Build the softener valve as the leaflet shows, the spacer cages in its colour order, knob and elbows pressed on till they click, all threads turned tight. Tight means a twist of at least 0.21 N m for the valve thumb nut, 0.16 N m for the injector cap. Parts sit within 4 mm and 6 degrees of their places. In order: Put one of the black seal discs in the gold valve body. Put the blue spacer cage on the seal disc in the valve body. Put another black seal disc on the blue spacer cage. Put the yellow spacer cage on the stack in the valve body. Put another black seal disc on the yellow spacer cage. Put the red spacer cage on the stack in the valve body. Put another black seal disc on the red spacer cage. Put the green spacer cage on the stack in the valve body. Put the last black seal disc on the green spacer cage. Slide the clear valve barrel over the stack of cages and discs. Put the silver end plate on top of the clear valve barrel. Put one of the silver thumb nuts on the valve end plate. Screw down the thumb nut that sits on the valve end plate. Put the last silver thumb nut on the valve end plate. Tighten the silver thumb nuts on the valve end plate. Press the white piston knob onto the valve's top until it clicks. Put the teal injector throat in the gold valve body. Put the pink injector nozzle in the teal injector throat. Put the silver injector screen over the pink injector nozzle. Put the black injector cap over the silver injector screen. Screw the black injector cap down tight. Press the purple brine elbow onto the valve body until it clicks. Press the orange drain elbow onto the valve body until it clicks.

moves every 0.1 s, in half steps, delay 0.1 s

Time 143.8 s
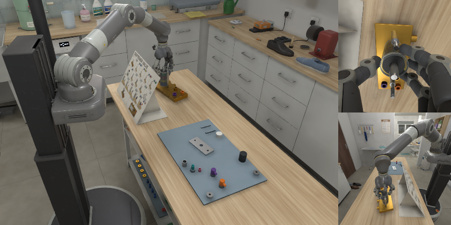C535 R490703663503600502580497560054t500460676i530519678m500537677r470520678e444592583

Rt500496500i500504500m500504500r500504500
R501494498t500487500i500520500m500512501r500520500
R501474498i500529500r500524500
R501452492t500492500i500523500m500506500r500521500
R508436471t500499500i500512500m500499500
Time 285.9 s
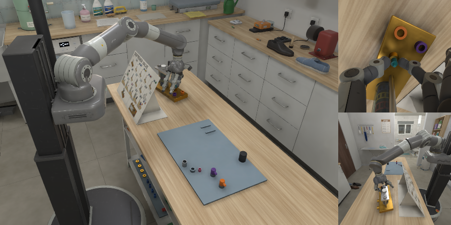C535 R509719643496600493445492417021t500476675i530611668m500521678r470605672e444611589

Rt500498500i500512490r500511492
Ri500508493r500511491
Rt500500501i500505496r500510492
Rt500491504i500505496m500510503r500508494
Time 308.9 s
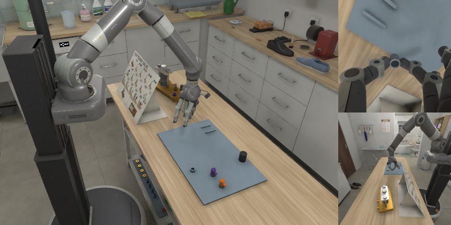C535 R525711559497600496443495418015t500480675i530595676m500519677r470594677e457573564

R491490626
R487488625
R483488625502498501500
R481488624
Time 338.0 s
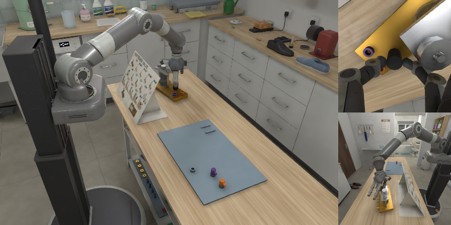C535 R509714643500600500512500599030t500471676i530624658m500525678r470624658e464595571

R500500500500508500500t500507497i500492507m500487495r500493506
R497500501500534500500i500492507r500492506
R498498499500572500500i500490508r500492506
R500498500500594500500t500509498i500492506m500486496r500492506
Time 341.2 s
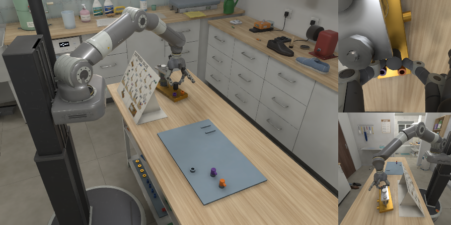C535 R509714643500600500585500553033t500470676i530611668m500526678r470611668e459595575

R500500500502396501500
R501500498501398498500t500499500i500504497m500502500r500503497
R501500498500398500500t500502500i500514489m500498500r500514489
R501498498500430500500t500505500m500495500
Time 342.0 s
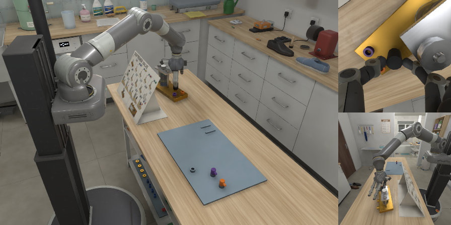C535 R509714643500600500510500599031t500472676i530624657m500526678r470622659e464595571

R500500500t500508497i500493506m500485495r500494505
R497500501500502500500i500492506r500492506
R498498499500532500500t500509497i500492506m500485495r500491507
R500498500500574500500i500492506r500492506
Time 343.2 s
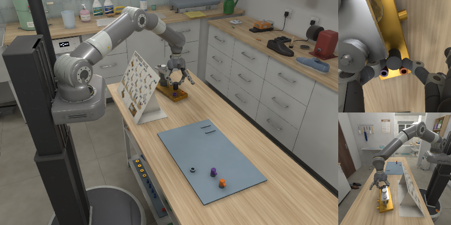C535 R509714643500600500593500537031t500470676i530606670m500525678r470605672e458594576

R500498500500400500500r500502498
R501500498500396500500
R501500498500396500500i500504498m500502500r500504497
R500500500500398500500t500501500i500517488m500499500r500519486
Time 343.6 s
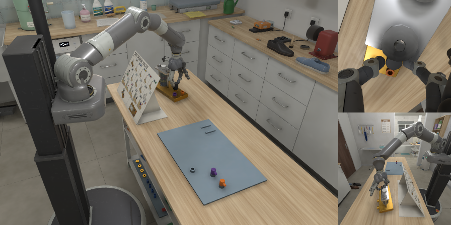C535 R509714643500600500540500592036t500468676i530608669m500527678r470602674e462595572

R501500498500430500500t500505500m500496500r500522483
hold
R500500500500500500500t500505500
R500500500500508500500t500501500i500501499m500497499
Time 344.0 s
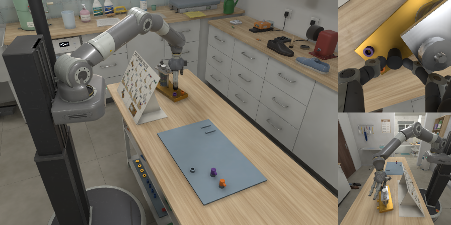C535 R509714643500600500511500599030t500472676i530624658m500526678r470618662e464595571

R500500500500508500500t500504498i500495504m500492497r500503497
R497500501500506500500t500508497i500493506m500486495r500499501
R497500501500534500500i500492506r500495504
R500498500500574500500t500509498i500492506m500486496r500494504
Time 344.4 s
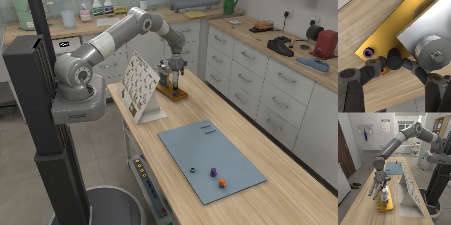C535 R509714643500600500532500595028t500472675i530617663m500524677r470615665e463595572

R500498500500596500500i500492506r500494504
R500498500500600500500i500492505r500494504
R500498500500600500500t500509497i500492505m500487496r500492505
R500500500500598500500t500508497i500493504m500489496
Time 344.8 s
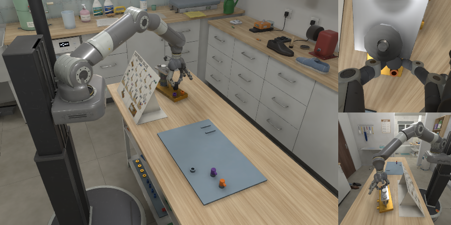C535 R510714643500600500584500554028t500472676i530608669m500523677r470608670e459595575

R500500500500566500500t500504499i500500501m500495499r500499500
Rt500499500i500505497m500501500r500505497
R499498502500470500500t500498500m500502500
R499498502500422500500t500497500m500503500
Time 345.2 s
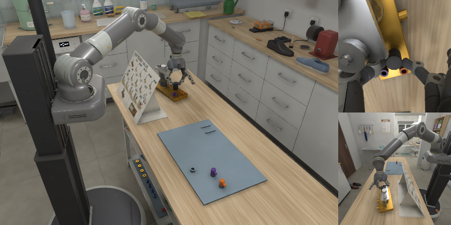C535 R509714643500600500593500536031t500470676i530610668m500525678r470609669e458595576

R500500500500400500500t500497500m500503500r500501499
R501500498500396500500
R501500498500396500500t500499500i500503498m500502500r500504497
R501500498500398500500t500502500i500513490m500499500r500515488
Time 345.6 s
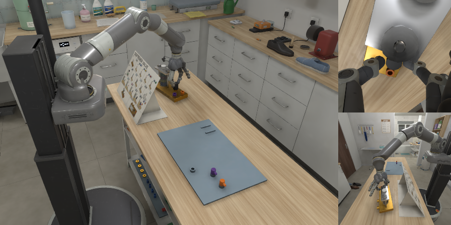C535 R509714643500600500531500595037t500468676i530613666m500528678r470612667e462595572

R501500498500432500500t500505500i500513490m500496500
hold
R500500500500500500500t500505500
R500500500500506500500t500502499i500499500m500496499r500500501
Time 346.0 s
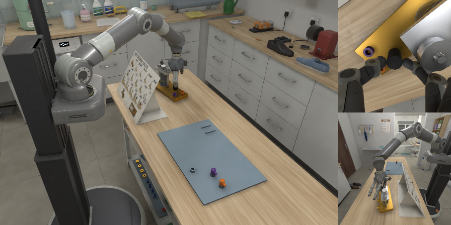C535 R509714643500600500511500599031t500471676i530624657m500526678r470624657e464595571

R500500500500506500500t500505498i500496504m500490497r500494505
R499500502500508500500t500508497i500493506m500486495r500493506
R497500501500536500500i500492506r500489509
R498498499500574500500t500510497i500492506m500486496r500494505
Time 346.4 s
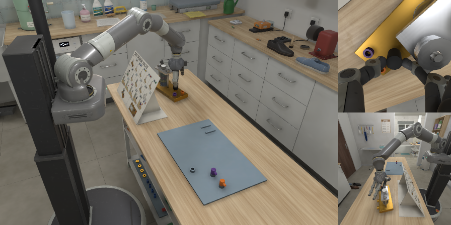C535 R509714643500600500532500595028t500472675i530616664m500524677r470613667e463595572

R500498500500594500500i500492506m500487496r500496503
R500498500500598500500i500492505r500497502
R500498500502600501500i500492505
R499498502502598501500t500509498i500493504m500488497r500498501
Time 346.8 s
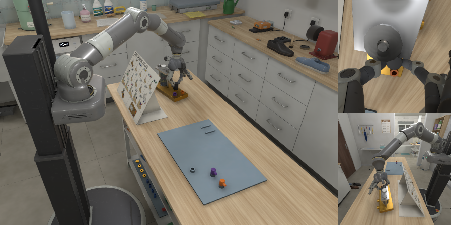C535 R510714643500600500589500546028t500472675i530607670m500523677r470609670e459595575

R499498502500568500500t500504499i500501500m500495499r500501500
R499498502500522500500t500499500i500505497m500501500r500502499
R499498502500468500500t500498500m500502500
R499498502500424500500t500497500m500503500
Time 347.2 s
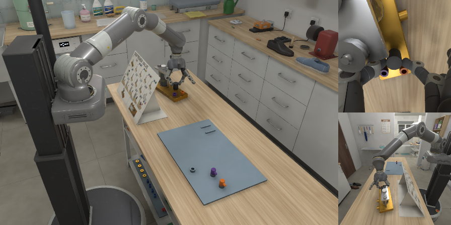C535 R509714643500600500593500537031t500471676i530610668m500525678r470610669e458594576

R500500500500402500500t500497500
R501500498500396500500
R501500498500396500500t500499500i500505497m500502500r500505496
R501500498500398500500t500502500i500514489m500498500r500514488
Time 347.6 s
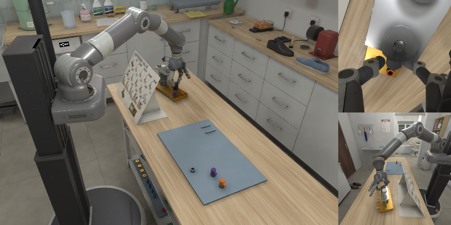C535 R509714643500600500540500592036t500468676i530613667m500527678r470611668e462595572

R501500498500430500500t500505500i500512490m500496500
hold
Rt500502500m500499500
R500500500t500502499i500503497m500495498r500500501
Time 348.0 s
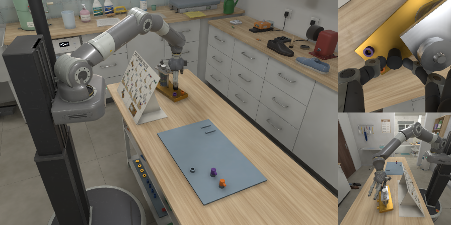C535 R509714643500600500510500599031t500471676i530620661m500526678r470624657e464595571

Rt500505498i500500499m500490497r500496504
Rt500508497i500496503m500486495r500493506
R498498499500502500500i500494505m500487496r500493506
R498498499500532500500t500508498i500495504m500486496r500492506
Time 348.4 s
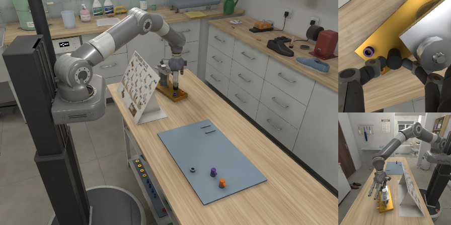C535 R509714643500600500515500599029t500472675i530612667m500524678r470618663e464595571

R500498500500574500500t500508498i500497502r500492506
R500498500500598500500i500497502r500492506
R500498500500604500500t500509498r500492505
R500500500500604500500i500497502r500492505
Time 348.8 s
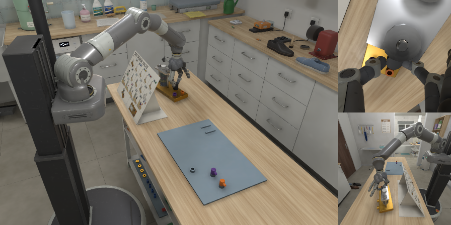C535 R510714643500600500571501571028t500472675i530609669m500524678r470609669e460595574

R500500500500602500500t500508498m500488496
R500498500501570498500t500504499i500499500m500495499r500501500
R499498502501524498500t500499500i500502499m500501500r500505497
R499498502500470500500t500498500m500502500
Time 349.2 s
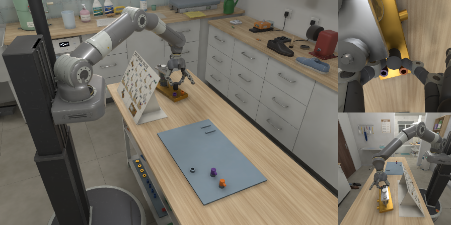C535 R509714643500600500596500527030t500471676i530608670m500524678r470607671e457594576

R499500502500422500500t500497500m500503500
R500500500500400500500t500497500
R501500498500396500500m500502500
R501500498500396500500t500499500i500504497m500503500r500505497
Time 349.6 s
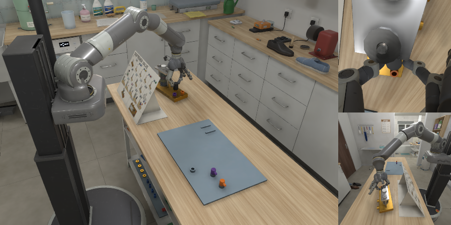C535 R509714643500600500558500582036t500468676i530610669m500527678r470610669e461595573

R500500500500398500500t500502500i500515488m500498500r500515488
R501498498500430500500t500505500m500496500
Rt500505500
R500500500500500500500t500505500
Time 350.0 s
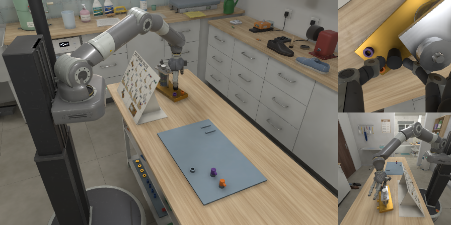C535 R509714643500600500510500600032t500471676i530623658m500526678r470624658e464595571

R500500500500506500500t500502499i500500499m500495498r500499500
R500500500500508500500t500505498i500497503m500490497r500494505
R499500502500508500500t500508497i500493506m500485495r500493506
R500500500500534500500i500492506r500492506
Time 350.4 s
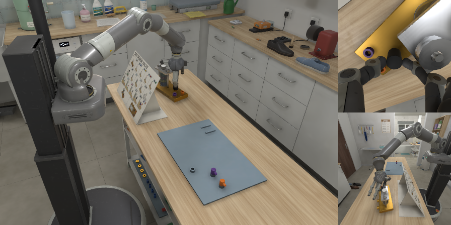C535 R509714643500600500515500599029t500472676i530622660m500524678r470620661e464595571

R500500500500574500500t500510497i500492506m500485495r500492506
R500500500500596500500i500492506r500492506
R500500500500600500500i500492505r500492505
R500500500500600500500t500509497i500492505r500492505
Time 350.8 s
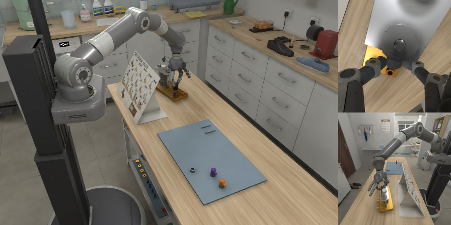C535 R510714643500600500579500562028t500472676i530609669m500524678r470609669e460595574

R500500500500598500500t500508498i500493504m500487496r500493504
R500500500500566500500t500504499i500501500m500494498r500500501
R499498502500522500500t500499500i500505497m500501500r500505497
R499498502500470500500t500498500m500502500
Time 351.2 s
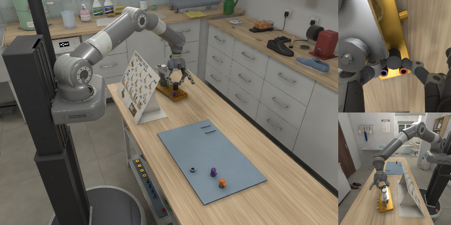C535 R509714643500600500595500530031t500471676i530610669m500525678r470609669e457595576

R499500502500424500500t500497500m500503500
R500500500500400500500t500497500m500503500
R501500498500394500500
R501498498500396500500t500499500i500506496m500503500r500506496
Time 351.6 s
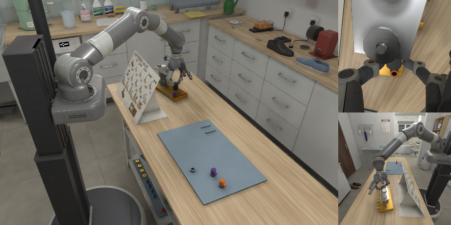C535 R509714643500600500557500582036t500468676i530611667m500528678r470611667e461595573

R498500499502400501500t500502500i500513490m500499500r500514489
R501500498500432500500t500505500i500512490m500495500r500513490
Rm500495500
R500500500500500500500t500505500
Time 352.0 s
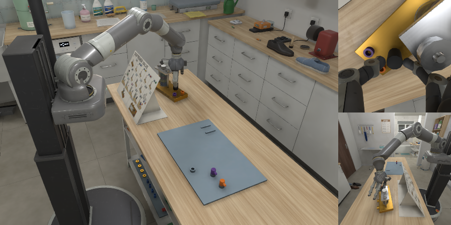C535 R510714643500600500510500599032t500471676i530623658m500526678r470624657e464595571

R500500500500506500500t500501500i500501500m500497499r500499500
R500500500500506500500t500505498i500495504m500491497r500495504
R497500501500506500500t500508497i500493506m500486495r500493506
R497500501500534500500i500492506r500492506
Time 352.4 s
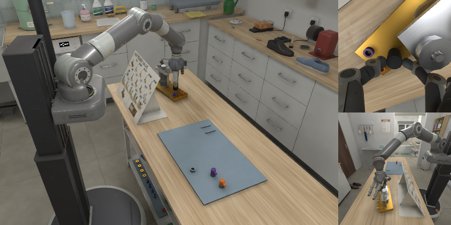C535 R509714643500600500514500599029t500472676i530620660m500524678r470621660e464595571

R500498500500574500500t500509497i500492506m500486495r500492506
R500498500500596500500i500492506m500486496r500492506
R500498500500600500500i500492505r500492505
R500498500500600500500i500492505r500492505
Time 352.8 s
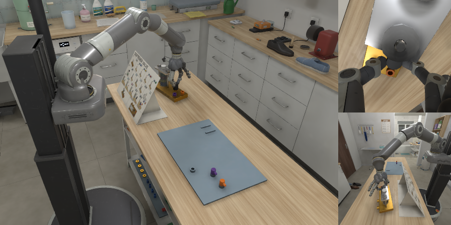C535 R510714643500600499572501569028t500472675i530611667m500524678r470611667e460595574

R499498502500598500500i500493504m500488496r500493504
R500498500500568500500t500504499i500500501m500494498r500500501
R500498500501522498500t500499500i500505497m500501500r500505497
R501498503503468499500t500498500m500502500
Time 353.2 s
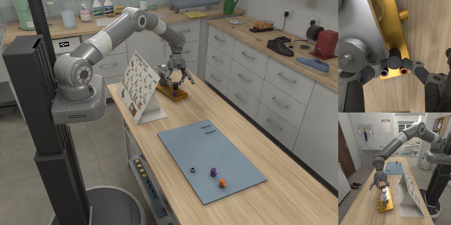C535 R509714643500600500596500527030t500471676i530608669m500525678r470608669e457595576

R499498502500422500500t500497500m500503500
R500500500500402500500m500503500
R501500498500396500500t500498500m500502500
R502500496500396500500
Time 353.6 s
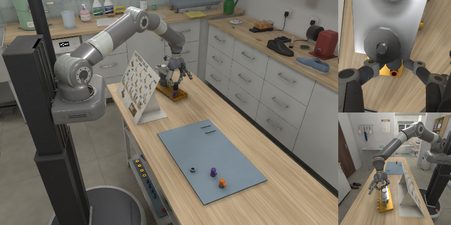C535 R509714643500600500557500582036t500469676i530611667m500528678r470611667e461595573

R501500498500400500500t500501500i500513490m500499500r500513490
R500500500500432500500t500505500m500496500
hold
Rt500505500
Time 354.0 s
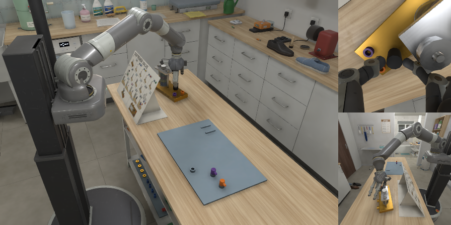C535 R509714643500600500510500599031t500471676i530623658m500526678r470623658e464595571

Rt500501499i500501500m500497499
Rt500504498i500495504m500492497r500495504
Rt500507498i500493506m500487496r500493506
R498500499500502500500t500508498i500490508m500487496r500492506
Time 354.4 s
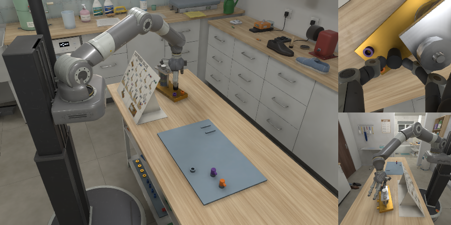C535 R509714643500600500511500599029t500472675i530618663m500524677r470620660e464595571

R498498499500532500500t500514495i500495504m500478492r500492506
R500498500500574500500t500521492i500497502m500469486r500492506
R500500500500598500500t500522491i500498501m500467485r500492505
R500498500500604500500i500498501r500492505
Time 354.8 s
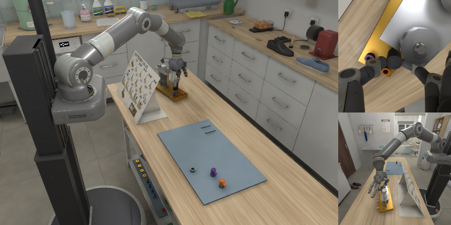C535 R510714643500600500555500583027t500473675i530609670m500523677r470611667e461595573

R500498500500604500500t500523491m500467485r500492505
R499498502500602500500i500502498r500492505
R499496502500572500500r500492505
R501496503500530500500r500492504
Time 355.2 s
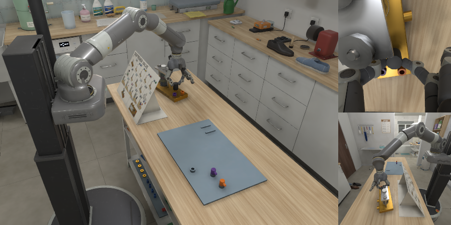C535 R509714643500600499596501528027t500473675i530603674m500523677r470601673e457595576

hold
hold
R501498503501496498500t500515495i500504498m500477491
R501498503503494499500t500504499i500501499m500494499r500501500
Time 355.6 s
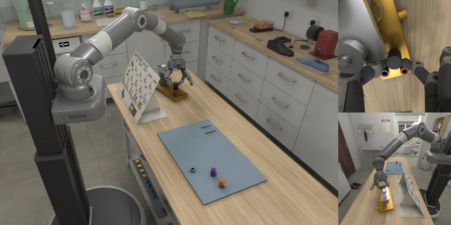C535 R509714643500600499597500526027t500473675i530602674m500523677r470596676e457595576

Rt500499500i500501500m500501500r500502499
R501498503500492500500t500498500m500502500
R499498502500460500500t500498500i500496502m500503500
R500500500500424500500
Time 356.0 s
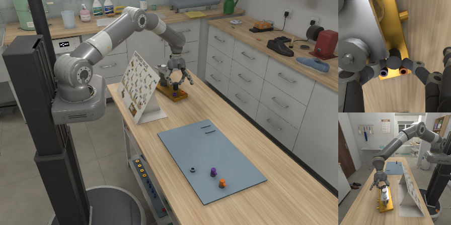C535 R509714644500600500592500540033t500470675i530602674m500526678r470598675e458594575

R501500498500410500500t500498500i500501500m500503500r500505498
R501500498500408500500m500502500
R501500498500410500500t500499500i500507496r500508496
R501500498500416500500t500503500i500522483m500496500r500523484
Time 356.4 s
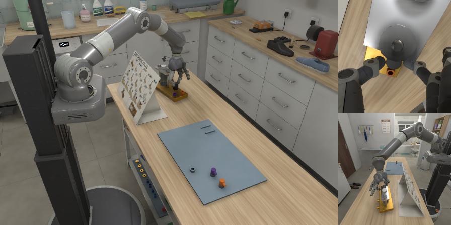C535 R509714643500600500537500593037t500468675i530605672m500528678r470605672e462595572

R501498498500450500500t500504500
R500498500500488500500
Rt500504500m500501500
R500500500t500502500i500501500m500495499r500500499
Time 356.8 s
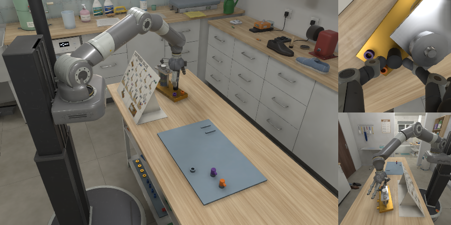C535 R509714643500600500524500597031t500471676i530624657m500526678r470624658e463595571

R499500502t500505499i500495505m500489497r500496503
Rt500508497i500493506m500485495r500493506
R498500499500508500500t500511496i500493506m500483494r500492506
R498500499500544500500t500518493i500492506m500473489r500492506
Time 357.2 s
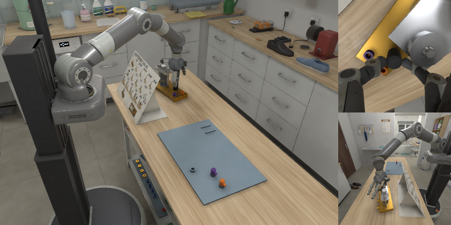C535 R509714643500600500527500596028t500472675i530618663m500524677r470618663e463595572

R500500500500578500500t500522491i500492506m500467485r500492506
R500498500500560500500t500523491i500492506m500466484r500492505
R500498500500524500500t500521492i500492505m500469486r500492505
Rt500522492i500493504m500468486r500492505
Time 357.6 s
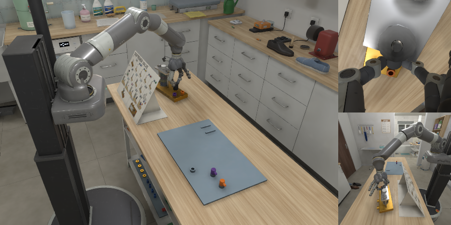C535 R509714643500600500562500579027t500473675i530609669m500523677r470608669e461595573

Rt500523492m500467485r500492505
R500498500500504500500i500494503r500492505
R500498500500526500500i500494503r500493504
R500498500500548500500i500494503
